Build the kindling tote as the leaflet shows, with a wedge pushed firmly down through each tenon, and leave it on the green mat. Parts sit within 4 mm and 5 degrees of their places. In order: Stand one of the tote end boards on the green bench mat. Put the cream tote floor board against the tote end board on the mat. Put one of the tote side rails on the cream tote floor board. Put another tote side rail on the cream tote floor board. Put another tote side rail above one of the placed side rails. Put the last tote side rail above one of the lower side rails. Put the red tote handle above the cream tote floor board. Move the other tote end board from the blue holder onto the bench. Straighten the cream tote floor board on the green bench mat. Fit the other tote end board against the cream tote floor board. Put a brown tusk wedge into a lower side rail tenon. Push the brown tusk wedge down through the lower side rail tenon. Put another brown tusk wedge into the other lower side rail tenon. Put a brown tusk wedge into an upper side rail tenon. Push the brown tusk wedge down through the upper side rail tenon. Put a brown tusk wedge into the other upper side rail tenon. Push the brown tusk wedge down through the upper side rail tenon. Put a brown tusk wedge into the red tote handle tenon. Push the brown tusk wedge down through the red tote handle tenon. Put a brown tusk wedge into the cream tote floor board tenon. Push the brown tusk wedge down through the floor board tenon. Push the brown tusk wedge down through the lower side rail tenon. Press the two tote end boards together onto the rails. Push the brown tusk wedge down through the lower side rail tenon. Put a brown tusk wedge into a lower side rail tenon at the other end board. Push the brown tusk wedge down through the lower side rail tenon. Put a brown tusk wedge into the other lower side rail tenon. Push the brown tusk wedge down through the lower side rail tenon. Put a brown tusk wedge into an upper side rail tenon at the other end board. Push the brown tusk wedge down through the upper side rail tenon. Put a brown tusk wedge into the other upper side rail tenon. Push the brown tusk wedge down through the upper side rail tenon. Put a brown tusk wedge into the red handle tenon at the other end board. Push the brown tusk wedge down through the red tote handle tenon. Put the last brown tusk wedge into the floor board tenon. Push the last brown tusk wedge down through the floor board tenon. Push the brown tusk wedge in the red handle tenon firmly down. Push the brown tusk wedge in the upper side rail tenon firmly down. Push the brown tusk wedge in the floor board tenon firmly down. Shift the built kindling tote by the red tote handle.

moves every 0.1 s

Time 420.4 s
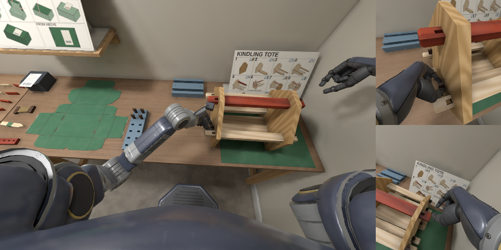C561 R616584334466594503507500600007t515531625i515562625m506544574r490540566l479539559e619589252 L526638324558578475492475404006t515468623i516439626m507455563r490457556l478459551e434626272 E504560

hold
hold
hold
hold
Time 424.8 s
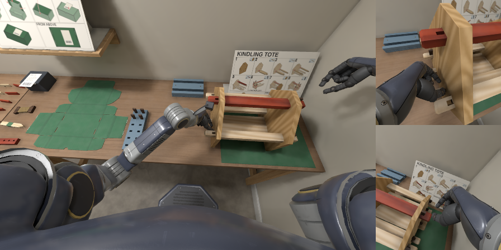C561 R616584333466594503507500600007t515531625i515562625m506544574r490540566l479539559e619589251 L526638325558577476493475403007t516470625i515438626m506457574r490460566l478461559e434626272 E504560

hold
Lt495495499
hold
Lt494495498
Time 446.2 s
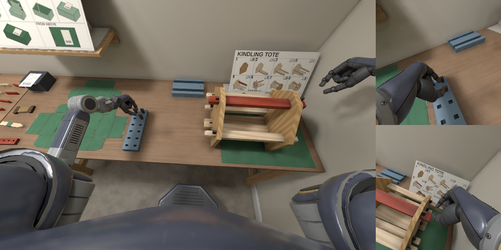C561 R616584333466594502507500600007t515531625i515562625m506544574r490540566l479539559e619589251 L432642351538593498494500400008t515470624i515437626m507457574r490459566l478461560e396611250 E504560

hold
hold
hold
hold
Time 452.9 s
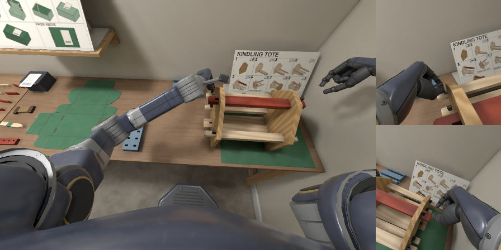C561 R616584333466594503507500600007t515531625i515562625m506544574r490540566l479539559e619589251 L527613364547585523501526403000t516464624i516446626m507455563r490458556l478459551e434605302 E504560

L504499498
hold
hold
L499500499
hold
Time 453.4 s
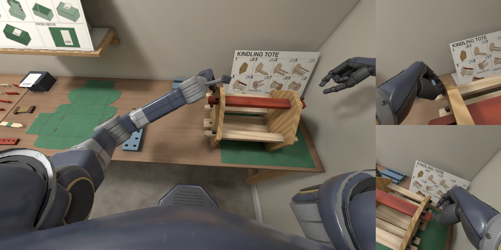C561 R616584333466594503507500600007t515531625i515562625m506544574r490540566l479539559e619589251 L529613364547585525502527404000t516464624i516446626m507455563r490458556l478459551e435606302 E504560

L499502499501501501500
L500507499503503502500
L499509499503504502500
L498507498
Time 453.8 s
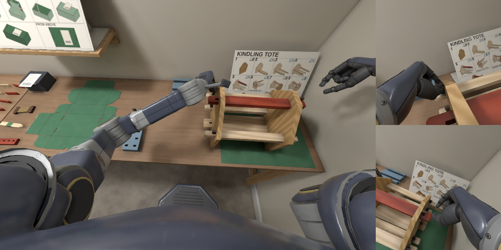C561 R616584333466594503507500600007t515531625i515562625m506544574r490540566l479539559e619589251 L529616364546585525498530404000t516464624i516446626m507455563r490458556l478459551e434607301 E504560

L498504498
L499501496
L499501495
L499501495
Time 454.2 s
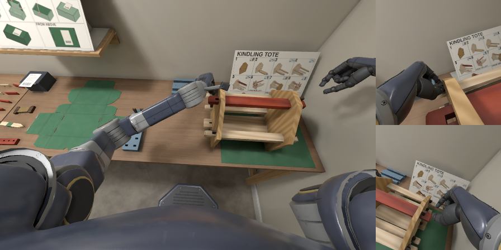C561 R616584333466594503507500600007t515531625i515562625m506544574r490540566l479539559e619589251 L529618363546585525497530405000t516463624i516446626m507455563r490458556l478459551e434608300 E504560

hold
L499500498500500501500
L499501501496500501500e501492508
L500501506490500502500
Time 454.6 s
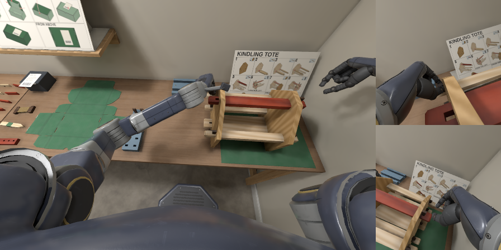C561 R616584333466594503507500600007t515531625i515562625m506544574r490540566l479539559e619589251 L529618362545586523497527404000t515464624i516446626m507455563r490458556l478459551e434607301 E504560

L500501510486500503500
L500502510485500503500
L500503508487500502500
L499504505492500500500
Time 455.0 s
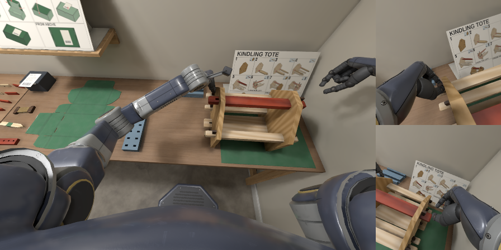C561 R616584333466594502507500600007t515531625i515562625m506544574r490540566l479539559e619589251 L530620366541591504497506400000t516464624i516446626m507455563r490457556l478459551e438600307 E504560

L498505502496500498500
L498506500498500498500
L498505499
L499503499
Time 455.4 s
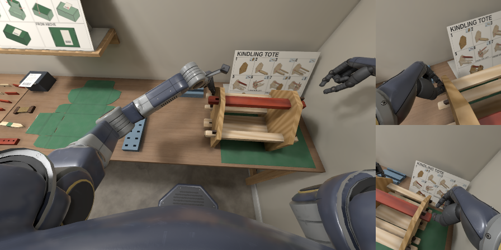C561 R616584333466594503507500600007t515531625i515562625m506544574r490540566l479539559e619589251 L530622367543590500497502400000t516464624i516446626m507455563r490458556l478459551e438600307 E504560

Lt501489496r500499500
hold
hold
hold
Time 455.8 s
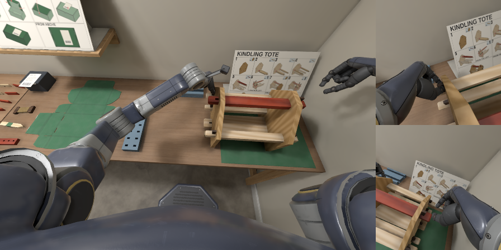C561 R616584333466594502507500600007t515531625i515562625m506544574r490540566l479539559e619589251 L530623367543590501497502400000t516464624i516446626m507455563r490457556l478459551e438601306 E504560

hold
L498498499
hold
hold
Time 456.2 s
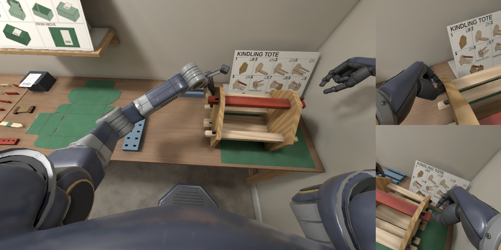C561 R616584333466594503507500600007t515531625i515562625m506544574r490540566l479539559e619589251 L530622367543590501497502400000t515464624i516446626m507455563r490457556l478459551e438601306 E504560

L498499499
hold
hold
hold
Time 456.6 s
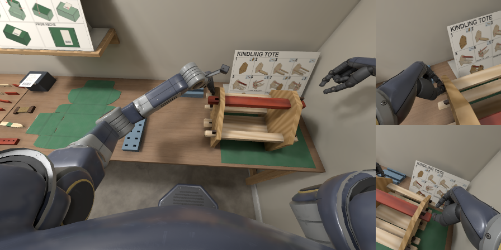C561 R616584333466594503507500600007t515531625i515562625m506544574r490540566l479539559e619589251 L529622367543590501497502400000t516464624i516446626m507455563r490457556l478459551e438601306 E504560

hold
hold
hold
hold
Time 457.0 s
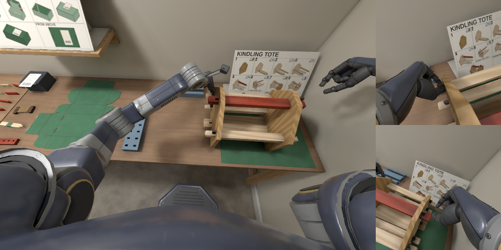C561 R616584333466594503507500600007t515531625i515562625m506544574r490540566l479539559e619589251 L529622367543590501497502400000t516464624i516446626m507455563r490457556l478459551e438601306 E504560

hold
Lt501491497i502510496
Lt500496499i500504499
Lt500501500i500499500
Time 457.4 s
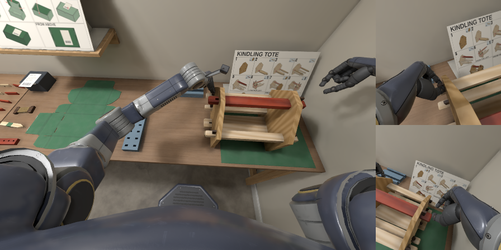C561 R616584333466594503507500600007t515531625i515562625m506544574r490540566l479539559e619589251 L529622367543590501497502400000t516464624i516446626m507455563r490457556l478459551e438601306 E504560

Lt500502500i500498500
Lt500503500i500497500
Lt500504500i500496500
Lt500505500i499493500m500501504r500500503l500501501
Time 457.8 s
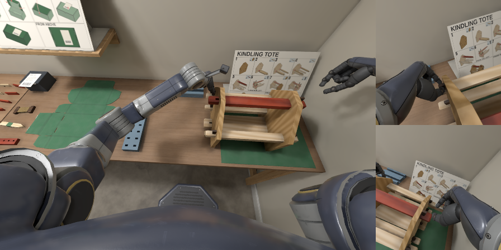C561 R616584333466594503507500600007t515531625i515562625m506544574r490540566l479539559e619589251 L529622367543590501497502400002t516467624i516443626m507455563r490457556l478459551e438601306 E504560

Lt499502500r500502506l501502505
Lt499500500i499497499m500502505r500501504l500501504
Lm499500506r500502505l501501506
Lt500499500r500502503
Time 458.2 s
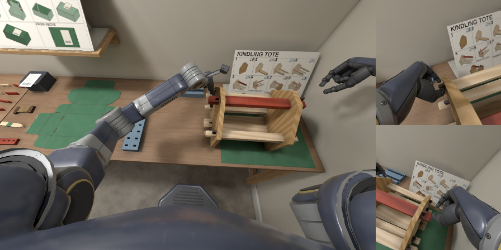C561 R616584333466594503507500600007t515531625i515562625m506544574r490540566l479539559e619589251 L529622367543590501497502400007t515470624i515438625m507457568r490458561l478460555e438601306 E504560

Lm500499504r500502503l501501504
Lr500500502l500500502
L499495498501501500500m500500502r500500502
L498491496503502500500
